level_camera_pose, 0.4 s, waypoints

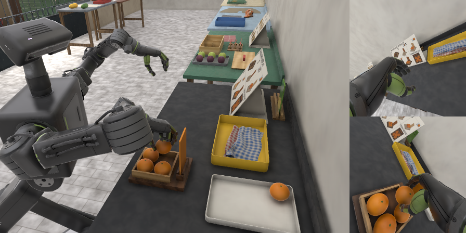R -58 591 795, 14 99 -2, 90 -12 41, 52, tips 15 14 124, 24 81 125, 7 81 125, -10 42 56, -22 41 51. L -80 426 1132, 30 95 8, -93 31 -22, 42, tips 15 -18 125, 21 -75 125, 4 -75 125, -12 -75 121, -28 -78 109. Base. Camera 711, -1 51 86, 100 2 0
R485648449514599498590488541052t500500500i500500500m500500500r500500500l500500500 L480607533530595508407531478042t500500500i500500500m500500500r500500500l500500500 B500500500

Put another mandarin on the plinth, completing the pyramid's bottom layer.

R488650452518598501585484550037t502522496i499489499m500489498l501499501 L480607533530595507407531478042t500501500m499500500
